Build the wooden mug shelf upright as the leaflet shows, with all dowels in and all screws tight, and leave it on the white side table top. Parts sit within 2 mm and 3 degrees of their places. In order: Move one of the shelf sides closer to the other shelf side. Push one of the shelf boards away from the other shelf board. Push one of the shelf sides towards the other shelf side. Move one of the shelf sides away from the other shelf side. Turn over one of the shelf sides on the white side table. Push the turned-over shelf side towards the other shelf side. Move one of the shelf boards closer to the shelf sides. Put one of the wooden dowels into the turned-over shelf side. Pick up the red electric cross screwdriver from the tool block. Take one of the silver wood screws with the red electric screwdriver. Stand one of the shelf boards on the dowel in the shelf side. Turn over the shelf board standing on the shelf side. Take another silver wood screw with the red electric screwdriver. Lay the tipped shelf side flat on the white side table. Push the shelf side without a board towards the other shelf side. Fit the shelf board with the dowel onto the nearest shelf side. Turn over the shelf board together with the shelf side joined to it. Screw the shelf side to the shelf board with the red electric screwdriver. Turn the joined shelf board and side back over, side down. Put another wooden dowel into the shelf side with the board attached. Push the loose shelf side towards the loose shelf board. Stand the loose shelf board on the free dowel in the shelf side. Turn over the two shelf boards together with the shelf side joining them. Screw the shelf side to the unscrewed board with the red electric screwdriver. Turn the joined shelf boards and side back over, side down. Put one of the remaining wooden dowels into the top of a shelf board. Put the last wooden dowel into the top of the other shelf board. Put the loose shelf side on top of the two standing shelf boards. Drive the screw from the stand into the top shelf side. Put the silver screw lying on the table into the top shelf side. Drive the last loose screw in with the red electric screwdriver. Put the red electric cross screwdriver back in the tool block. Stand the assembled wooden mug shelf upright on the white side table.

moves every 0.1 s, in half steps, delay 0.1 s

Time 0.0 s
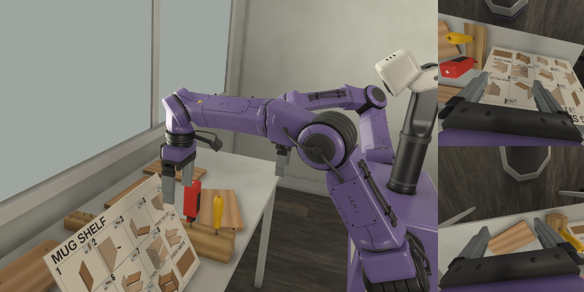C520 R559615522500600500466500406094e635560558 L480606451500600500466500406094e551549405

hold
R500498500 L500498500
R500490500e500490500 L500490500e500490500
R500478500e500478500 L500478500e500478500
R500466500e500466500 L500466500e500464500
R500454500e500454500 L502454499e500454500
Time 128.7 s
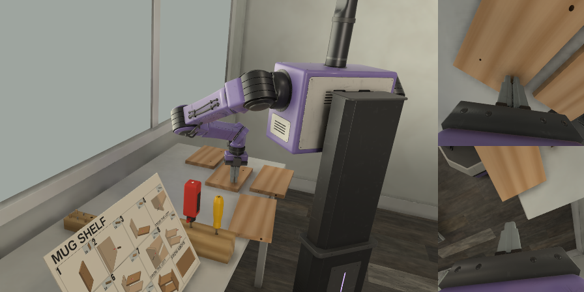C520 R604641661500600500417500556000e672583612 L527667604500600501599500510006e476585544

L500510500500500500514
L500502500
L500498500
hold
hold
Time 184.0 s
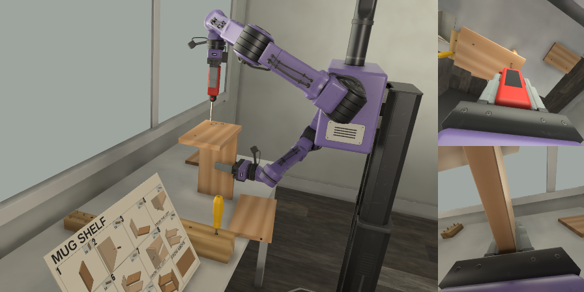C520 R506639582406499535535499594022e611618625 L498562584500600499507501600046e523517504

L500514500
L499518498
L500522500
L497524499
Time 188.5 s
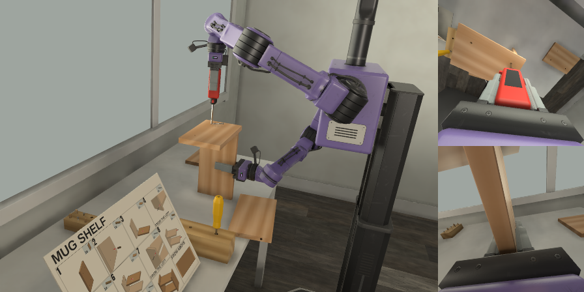C520 R507639582406499535535499594022e610618625 L498564584500600501505499600046e522519503

L497518499498502501500
L499508498
L499500498
L499494498
L499488498498502501500
L499482498
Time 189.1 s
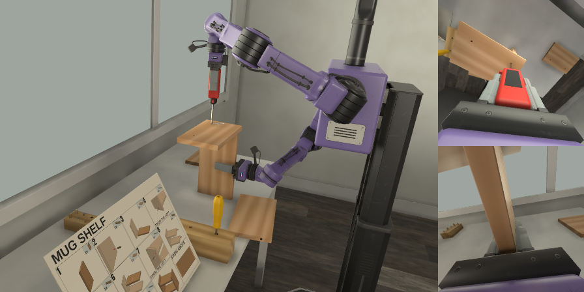C520 R506639581406499535535498594022e611618624 L498564584501600502505498600046e522519503

L499470498
L501454497
L501434497
L501420497
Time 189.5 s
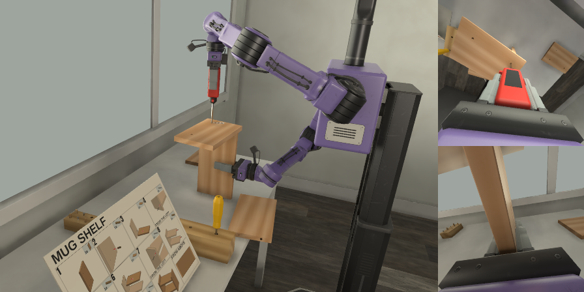C520 R506638581406498535535497594022e610618624 L498563584502600502504498600046e523518503

R509514501 L501424497
hold
hold
hold
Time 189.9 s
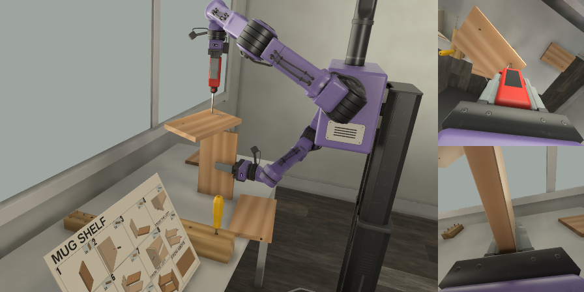C520 R507639582406499535535500594022e611618625 L498553584500600501506499600046e525513505

hold
hold
hold
hold
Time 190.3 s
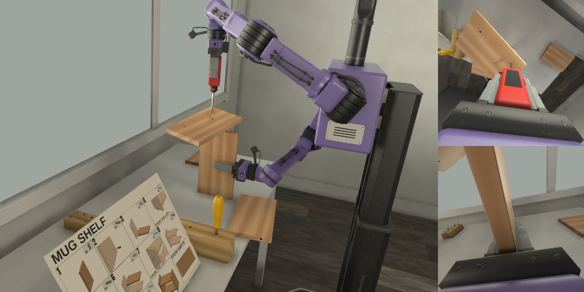C520 R506639582406499535535499594022e611618625 L498553584500600502505498600046e526513505

hold
hold
hold
hold
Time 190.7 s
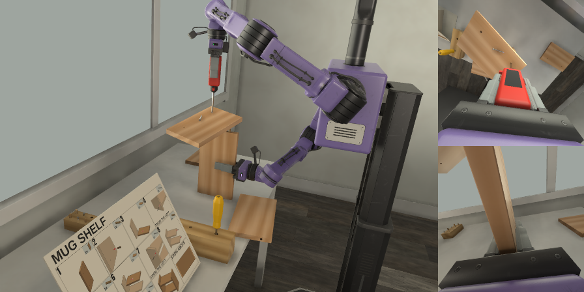C520 R506639582406499535535499594022e611618625 L498553584500600502505498600046e526513505

hold
hold
hold
hold
